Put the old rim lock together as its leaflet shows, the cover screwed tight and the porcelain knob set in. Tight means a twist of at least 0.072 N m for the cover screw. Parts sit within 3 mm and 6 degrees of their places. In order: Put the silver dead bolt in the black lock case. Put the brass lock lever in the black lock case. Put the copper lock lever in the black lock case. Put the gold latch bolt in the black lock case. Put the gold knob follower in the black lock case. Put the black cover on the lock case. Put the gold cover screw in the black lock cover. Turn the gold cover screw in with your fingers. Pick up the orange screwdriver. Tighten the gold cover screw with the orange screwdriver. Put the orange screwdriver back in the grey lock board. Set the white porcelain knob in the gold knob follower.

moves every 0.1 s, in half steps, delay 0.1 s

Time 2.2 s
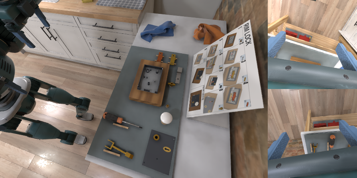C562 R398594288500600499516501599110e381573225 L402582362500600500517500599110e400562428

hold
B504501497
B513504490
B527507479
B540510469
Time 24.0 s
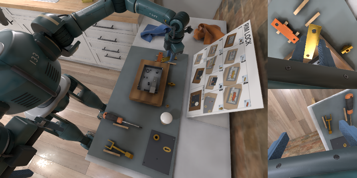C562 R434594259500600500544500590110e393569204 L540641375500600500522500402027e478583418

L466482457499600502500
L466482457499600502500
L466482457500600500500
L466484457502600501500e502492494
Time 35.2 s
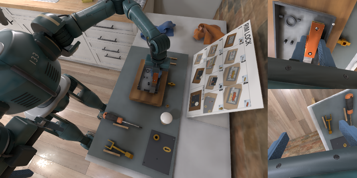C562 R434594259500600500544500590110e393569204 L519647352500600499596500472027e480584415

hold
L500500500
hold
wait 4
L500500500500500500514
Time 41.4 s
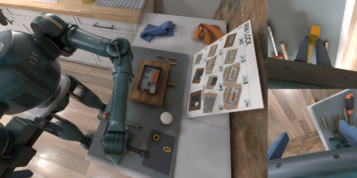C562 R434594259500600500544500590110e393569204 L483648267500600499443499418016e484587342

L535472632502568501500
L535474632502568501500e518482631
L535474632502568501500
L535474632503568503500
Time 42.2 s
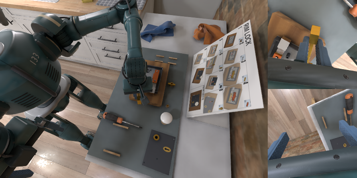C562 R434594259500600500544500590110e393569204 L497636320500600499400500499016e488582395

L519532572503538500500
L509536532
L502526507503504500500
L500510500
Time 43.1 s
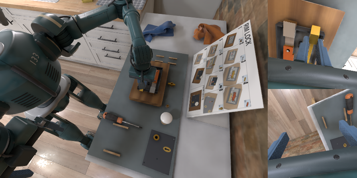C562 R434594259500600500544500590110e393569204 L501642336500600500404500528016e483586409

L502510501
L500510500
L500510500e500496500
L500508500
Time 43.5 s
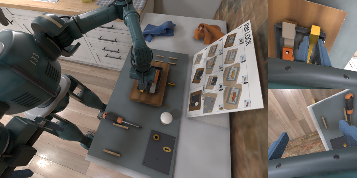C562 R434594259500600500544500590110e393569204 L502645337499600500404499528016e483587409

L500508500
L500510500
L499510502
L500510500
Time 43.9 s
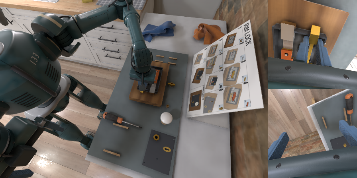C562 R434594259500600500544500590110e393569204 L502647337499600500404499528016e483587409

L500510500
L500508500
L500500500
hold
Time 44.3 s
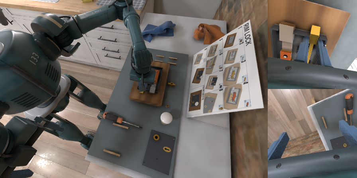C562 R434594259500600500544500590110e393569204 L502648337500600500404500528016e483588409

hold
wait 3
L500500500500500500515
L500500500500500500504
hold
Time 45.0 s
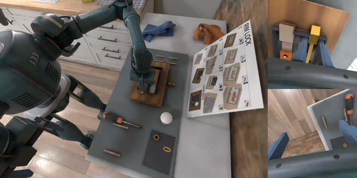C562 R434594259500600500544500590110e393569204 L502648337500600500404500528023e483588409

hold
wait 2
L500480500
L506458500500506500500
L530448505500534500500
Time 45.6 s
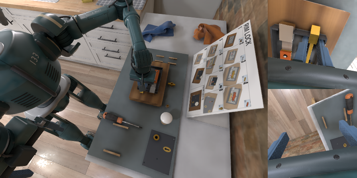C562 R434594259500600500544500590110e393569204 L502647337499600500404499528020e483587409

L555454511500564500500
L575470515502584501500
L582490516502592501500
L583504517500594500500
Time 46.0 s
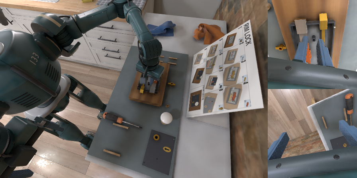C562 R434594259500600500544500590110e393569204 L511638338500600500422500562020e484585408

L583508517500596500500
L583510517500596500500e511500472
L582516516500596500500
L575534515500586500500
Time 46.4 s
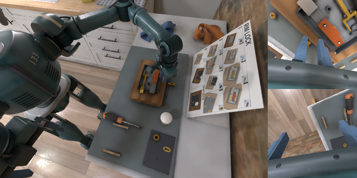C562 R434594259500600500544500590110e393569204 L529639342499600500478500597020e486586403

L562554512500574500500
L536558508501546498500
L513546503
L502526501
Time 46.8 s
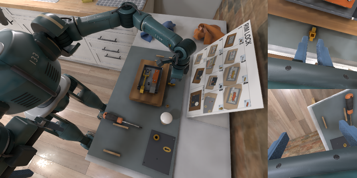C562 R434594259500600500544500590110e393569204 L541648344499600500528500596020e488590396

L500510500
hold
hold
L500508500500500500506
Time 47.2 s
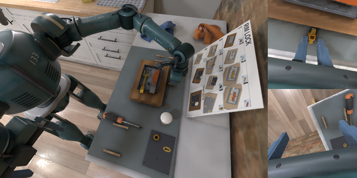C562 R434594259500600500544500590110e393569204 L542651344500600500529500596020e488591396

L500516500
L500526500
L500528500
L498524499
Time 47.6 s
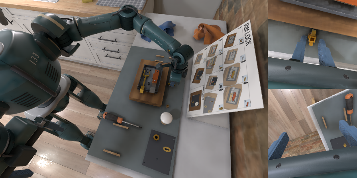C562 R434594259500600500544500590110e393569204 L542654344500600500529500596026e488592396

L498516499
L501508498
hold
L500500500
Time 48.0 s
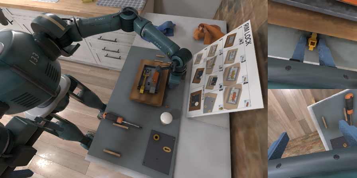C562 R434594259500600500544500590110e393569204 L542658344500600500529500596026e488594396

hold
L500500500498500499474
hold
hold
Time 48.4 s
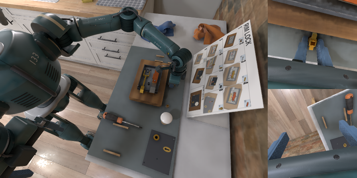C562 R434594259500600500544500590110e393569204 L542658344500600500529500596016e488594396

hold
L500496500
L500480500
L500460500
L496430502
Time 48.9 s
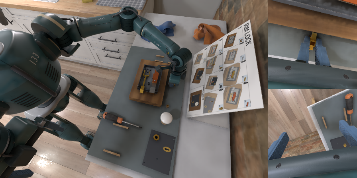C562 R434594259500600500544500590110e393569204 L542657344500600500529500596013e488593396

L489410506
L458416524
L425442543
L403472559500498503500e454488598
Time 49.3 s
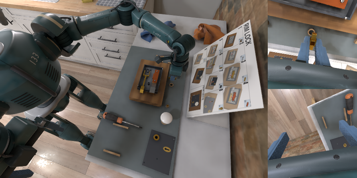C562 R434594259500600500544500590110e393569204 L538641346501600500529500596013e487587401

L396488560e449492591
L400504556
L413516551
L440524535
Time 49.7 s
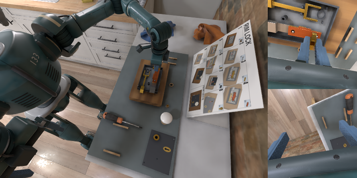C562 R434594259500600500544500590110e393569204 L518637358501600500528500596013e476586420

L467530519
L489522506
hold
hold
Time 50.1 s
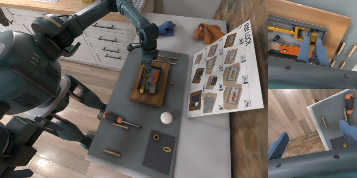C562 R434594259500600500544500590110e393569205 L509642363500600500528500596013e471588427

hold
L500502497
L500506497
L498510499
L498512499
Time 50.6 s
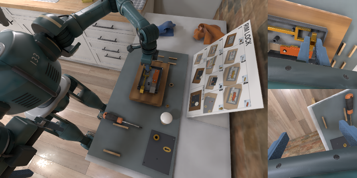C562 R434594259500600500544500590110e393569205 L509643363500600500528500596013e471588427

L498512499
L500512500500502500500
L500512500
L500512500
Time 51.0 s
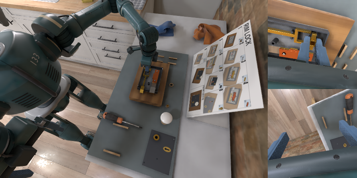C562 R434594259500600500544500590110e393569205 L509645362500600500529500596013e471589427

L500512500
L500510500
L500508500
hold
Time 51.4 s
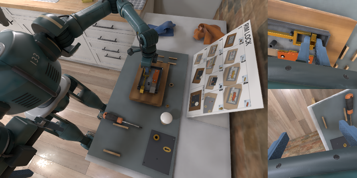C562 R434594259500600500544500590110e393569205 L509648362500600500529500596013e471590427

hold
hold
L500502500500500500514
L500502500500500500507
hold
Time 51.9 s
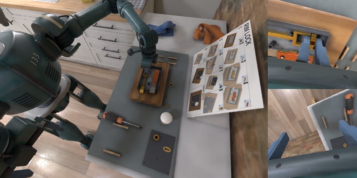C562 R434594259500600500544500590110e393569205 L509648362500600500529500596015e471590427

hold
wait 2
L500478500
L501456490500498500500
L504444453500494500500
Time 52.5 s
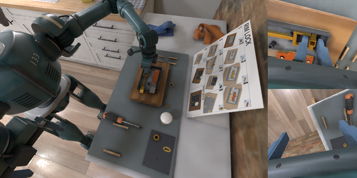C562 R434594259500600500544500590110e393569205 L509647362500600500529500596020e471589427

L507450410500492500500
L508466379500490500500
L507484368500488500500e561476391
L510496365500486500500e554482385
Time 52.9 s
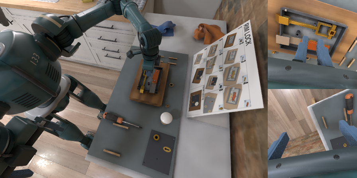C562 R434594259500600500544500590110e393569205 L510637347500600500524500597020e480586415

L510498365498486499500
L508498363498486499500
L510498365498488499500
L510498365498488499500
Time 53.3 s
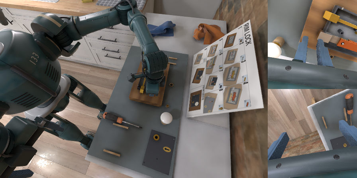C562 R434594259500600500544500590110e393569204 L512636319499600500514500599020e490583390

L510500365498486499500
L510506365500486497500
L509520372500488497500
L507550402498492499500
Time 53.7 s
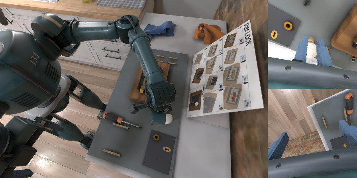C562 R434594259500600500544500590110e393569204 L514636291500600500504500600020e490584361

L506576436498494499500
L505576470
L504558490
L504530501
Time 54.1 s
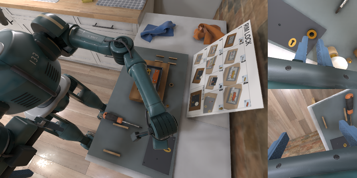C562 R434594259500600500544500590110e393569204 L514648275499600500500500600020e485590343

hold
hold
hold
L502508501500500500520
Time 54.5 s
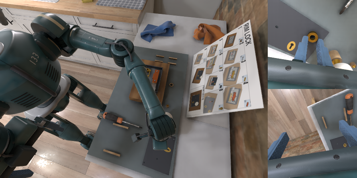C562 R434594259500600500544500590110e393569204 L515652275500600500500500600020e485592343

L502514501
L502520501
L502520501
L502520501
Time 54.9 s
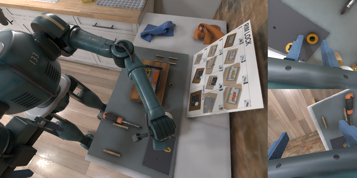C562 R434594259500600500544500590110e393569204 L515655275500600500500500600040e485594343

L500518500
L500516500
L500514500
L500510500
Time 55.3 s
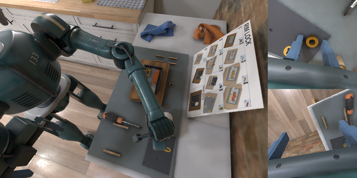C562 R434594259500600500544500590110e393569204 L515658275500600500500500600040e484596343

L500504500
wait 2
L500498500500500500460
hold
L500500500
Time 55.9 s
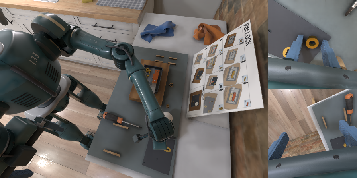C562 R434594259500600500544500590110e393569204 L515659275500600500500500600039e484596343

hold
hold
hold
L500492500
L500476500
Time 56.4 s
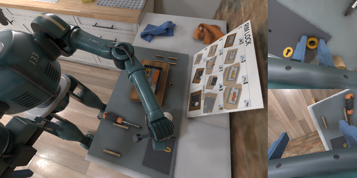C562 R434594259500600500544500590110e393569204 L515659275500600500500500600024e484596343

L500448500
L500420497
L499404510
L498406533
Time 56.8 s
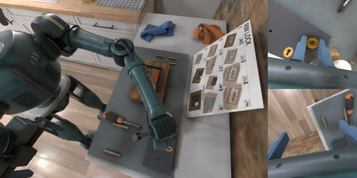C562 R434594259500600500544500590110e393569204 L515648275500600501500499600024e485592343

L498426562499498502500
L496456590499496502500e526472603
L494482607e523482619
L492494615
